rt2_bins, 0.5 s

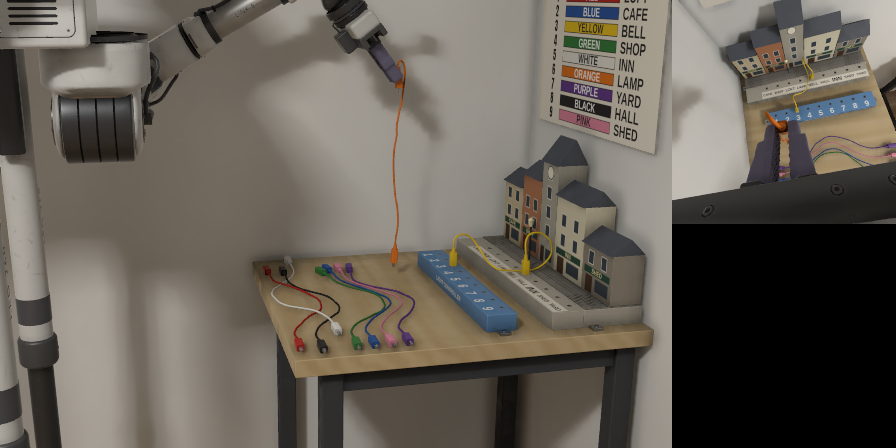R 714 348 380, 60 1 -80, 2 -100 0, 11. Base. Camera 318 -1146 517, 19 95 -25, 98 -19 0

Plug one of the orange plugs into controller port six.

0 125 131 57 128 128 128 255 128 128 128
